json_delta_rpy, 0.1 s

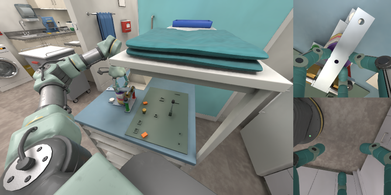R 233 -440 57, 0 0 -100, -3 -100 0, 70, tips 0 -43 147, 38 22 147, -37 21 147. L 425 477 125, -5 -2 -100, 15 99 -3, 30, tips 0 21 144, 27 -14 147, -17 -7 143. Base. Head 34 40. Camera 93 48 483, 63 43 -65, 56 -83 0

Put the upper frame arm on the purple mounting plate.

{"left": {"grip": 0.11, "thumb": {"thumb_x": 0.0, "thumb_y": 3.0, "thumb_z": 1.0}, "index": {"index_x": 8.1, "index_y": -5.9, "index_z": 3.0}, "middle": {"middle_x": -1.9, "middle_y": 1.0, "middle_z": 0.0}}}
